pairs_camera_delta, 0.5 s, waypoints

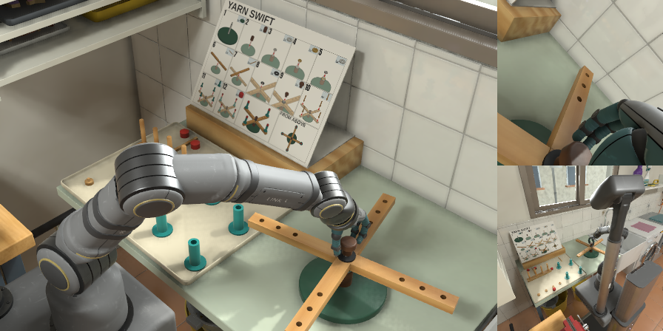R 190 151 1211, -1 81 59, 71 -41 57, 43, tips 13 12 105, 18 67 105, 3 67 105. Base. Camera 991, 0 -79 -61

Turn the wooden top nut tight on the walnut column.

position x=+3 y=-3 z=-4 rotation rx=+1.5 ry=-48.3 rz=-36.2 grip=-1 thumb thumb_x=+0 thumb_y=+0 thumb_z=+0 middle middle_x=+0 middle_y=-1 middle_z=+0 | base forward=+0 left=+0 turn_left=+0.0
